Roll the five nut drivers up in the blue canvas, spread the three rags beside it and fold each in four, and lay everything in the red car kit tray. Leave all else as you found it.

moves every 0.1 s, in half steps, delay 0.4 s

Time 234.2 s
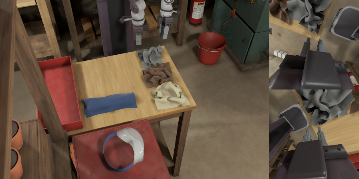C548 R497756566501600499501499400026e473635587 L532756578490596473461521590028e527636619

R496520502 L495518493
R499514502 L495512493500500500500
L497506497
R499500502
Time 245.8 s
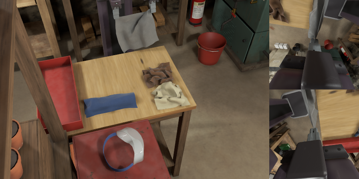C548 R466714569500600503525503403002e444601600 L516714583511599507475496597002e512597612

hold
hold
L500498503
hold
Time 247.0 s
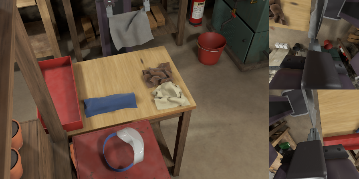C548 R458712568499600503525503403002e437598600 L508712583512599507475497597002e505596613

B516444500
B515448500
B513456500
B510467500
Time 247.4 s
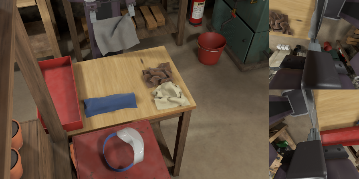C548 R435713556500600504524504403002e418598590 L486712570513599507475496597002e486596602

B506480500
hold
hold
hold
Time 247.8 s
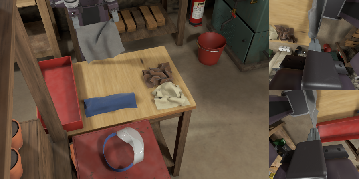C548 R416713544500600504524504403002e398598578 L467712558513599507475496597002e466596590

hold
hold
hold
hold
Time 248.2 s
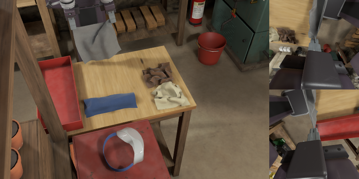C548 R415712543499600503524503403002e394598575 L465712557512599507475496597002e462595588

hold
hold
hold
hold
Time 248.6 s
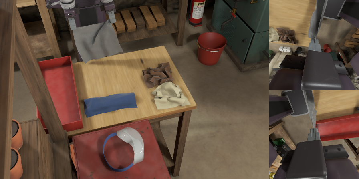C548 R414713543500600504524504403002e394598575 L464712557513599507475496597002e462596587

hold
hold
hold
hold
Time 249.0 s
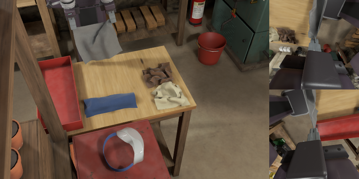C548 R414712543499600504524504403002e394598575 L465712557512599507475496597002e462596587

hold
hold
hold
hold
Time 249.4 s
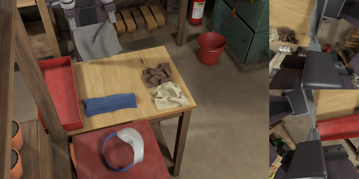C548 R414713543499600504524504403002e394598575 L465712557513599507475496597002e462596587

hold
hold
hold
hold
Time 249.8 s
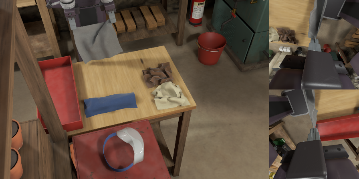C548 R414713543499600504524504403002e394598575 L465712557513599507475496597002e462596587

hold
hold
hold
R495502522 L495502522
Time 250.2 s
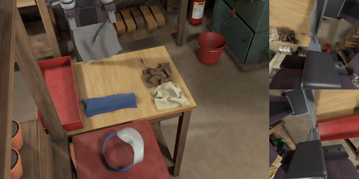C548 R414712543499600504524504403002e394598575 L465712557513599507475496597002e462596587

R489506541 L489508541
R486510554502500501500 L485512555
R486514557 L485516558503500500500
R488520548 L488520548e492506501
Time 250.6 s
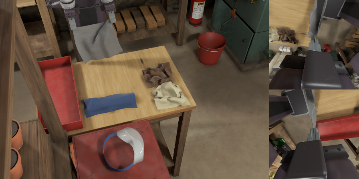C548 R414713543499600504524504403002e394598575 L464712557512599507475496597002e462596587

R491524532502498501500 L492524535
R496528517 L494530519502500501500
R499530504503500500500 L499532504503500503500
R500534500 L501536498
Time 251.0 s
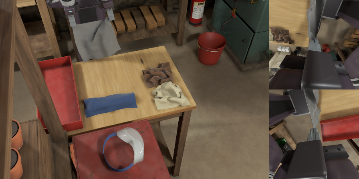C548 R412716554499600504524504403002e393597579 L461716568513599508475496597002e459595589

R501538496502500501500 L501540496
R500540497 L503540497
R502536494500500500500 L502536494500502500500
R504532485501500498500 L504532485503500500500
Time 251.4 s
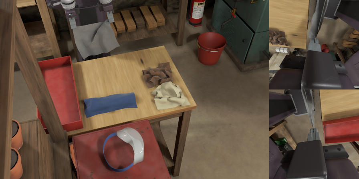C548 R411722557499600506525506403002e395600577 L461722571512599509475494597002e458598585

R507528470503500500500 L507528470503500500500
R512526452 L512526452504500501500
R516526440502500501500 L515524439
R517526436502500501500 L517524436502500501500
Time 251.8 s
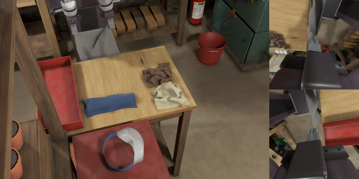C548 R411731556498600507525507403002e400607570 L461731570512599510476493597002e456605576

R517526436502500501500 L517524436
R515526442 L515526442
R514528449 L513528448
R513530451 L513530451
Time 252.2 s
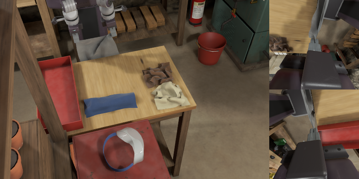C548 R414737545497599510525510404002e403614561 L464737559511598513475490596002e459612568

R513532451 L513532451
R513532451 L513532451
R514532452 L512532452
R514530452 L512530452
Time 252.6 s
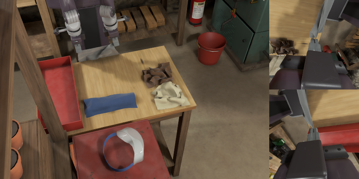C548 R417743532497599511524511404002e405622553 L467743546511598514475489596002e462620561

R512530455 L512530455
R512530455 L512528455
R512530455498500499500 L512528455
R512528455497500497500 L512528455496500499500
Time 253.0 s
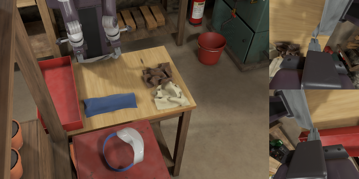C548 R420751521497599511524511404002e407631546 L470751535511598514475489596002e464630556

R512526455494500498500 L512528455
R512526455 L511526457496500499500
R513524456494500498500 L511524457494500498500
R511522459494500498500 L511522459493502499500
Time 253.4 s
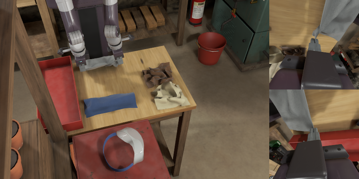C548 R423757511497599510524511404002e408641540 L473757525511598514475489596002e466639551

R509518461494500498500 L508518462
R510518464496500499500 L508516462496500499500
R511516462494500500500 L511514462494500498500
R510514464493500499500 L510514464493500499500
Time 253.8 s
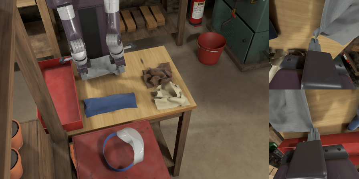C548 R425763501498600507525507403002e408650536 L475763515512599510475493597002e467649549

R508512465 L508512465494500498500
R509510468496498499500 L509512468496500499500
R509510471496498499500 L509510471496500499500
R507508477496500499500 L507506477496500499500
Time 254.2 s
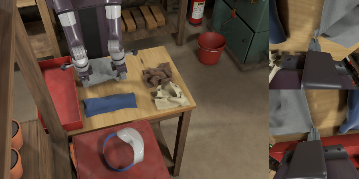C548 R427767492498600504524504403002e408659534 L477767506513599507475496597002e469657547

R504504485 L504502485
L502500494
R500498500498500499500
L499498502
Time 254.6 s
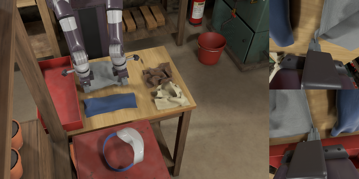C548 R429770485499600501525501403002e408666533 L479770499513599505475499597002e469665547

hold
R499498502500500500510 L499498502499500502510
R500498500500500500506 L499498502499500502506
R500498500498500499508 L500498500498500499505
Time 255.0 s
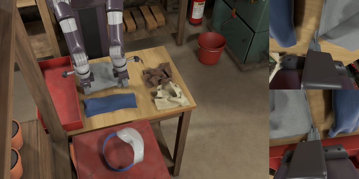C548 R430770483500600500525500403002e408669533 L480770497514599504475500597002e470667547

R501498498 L501498498
R501498496500500500506 L503498497500500500512
R502498491 L504496493
R502498488500500500506 L506496490500500500518
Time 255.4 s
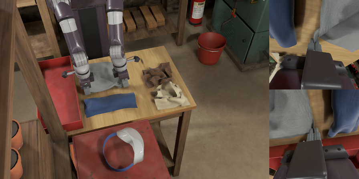C548 R430770483500600500525500403010e408669533 L480770497513599503475500597006e470667547

R503494487 L508496488
R503494490 L506494490
R502484494 L504484495497500503500
R500476503497500500504 L502474501496500507504
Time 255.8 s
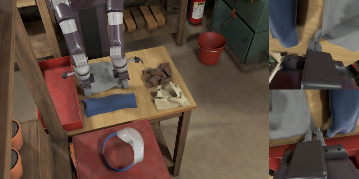C548 R430770481500600500525500403024e408671532 L480770495513599503475500597022e470669547

R500462506496500499500 L499462504494500510500
R499456510496500499500 L499456507491500514500
R499458507 L499458504493500515500
R499466507498500499500 L499466504495500512500
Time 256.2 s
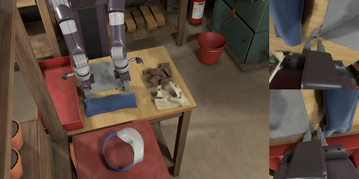C548 R431768479500600500525500403028e408672532 L481768493512599503475500597028e471670547

R499482504 L500482503498500506500
R499492502500500500503 L499492502499500502503
hold
hold
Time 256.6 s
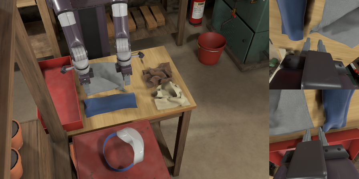C548 R431760480501600497525497403028e408662533 L481760494502600497475503597028e474658548

hold
hold
L500498503
hold
L500500503
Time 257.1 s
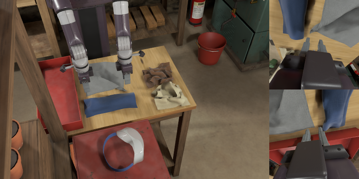C548 R431759480501600497525497403031e408659533 L481759494501600496475504597031e475655548

hold
L500498503
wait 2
R500506506502498501500 L490506515502504501500
R501516508504496501497 L480514527503508500500
R501522508506494502500 L475520536503510500500
R499524510507494501500 L473524538504510501500
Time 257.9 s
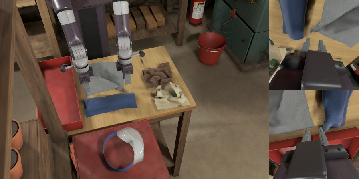C548 R431759480501600497525497403031e408659533 L482759494501600496475504597031e475656548

R501524511507496501500 L476526535
R501524508504496501500 L481524529502504501500
R500522506 L489520522
R500518503 L494518516500502500500
